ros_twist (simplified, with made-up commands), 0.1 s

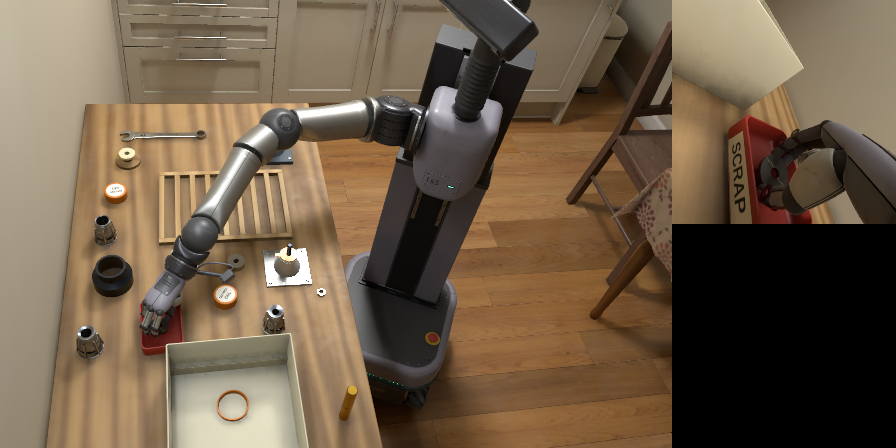R 673 -450 23, 25 -12 -96, 94 -19 27, 31, tips 13 14 104, 20 57 106, 5 58 106, -8 35 50. Base. Camera 1262 -54 1164, -65 -10 -75, -30 94 13

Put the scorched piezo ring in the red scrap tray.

twist: {linear: {x: 0.001, y: 0.001, z: 0.030}, angular: {x: 0.00, y: 0.00, z: 0.00}}
gripper: {position: 0.029}
thumb: {thumb_x: -0.001, thumb_y: -0.025, thumb_z: 0.000}
index: {index_x: 0.002, index_y: 0.017, index_z: 0.002}
middle: {middle_x: 0.000, middle_y: 0.021, middle_z: 0.001}
ring: {ring_x: 0.000, ring_y: 0.000, ring_z: 0.000}
cmd_vel: {linear: {x: 0.000, y: 0.000}, angular: {z: 0.00}}
